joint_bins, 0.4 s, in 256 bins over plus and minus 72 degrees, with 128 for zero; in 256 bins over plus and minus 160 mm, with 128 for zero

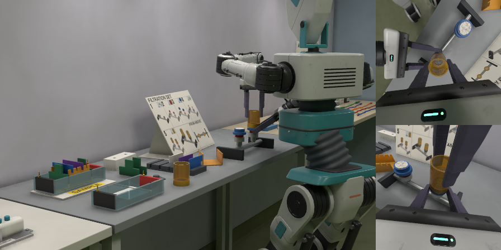R joints 79 57 -105 124 -155 29 -124, 489 -76 876, 57 58 -57, 72 -70 1, 56. L joints 97 -5 -90 61 96 -93 -134, 496 -69 949, 0 0 -100, 34 94 0, 57. Torso joints 331. Base. Camera -1387 1507 1281, 83 -53 -15, -54 -84 0

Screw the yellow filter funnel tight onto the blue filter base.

128 128 128 128 128 128 128 92 127 128 129 127 127 127 115 104 128 128 128 128
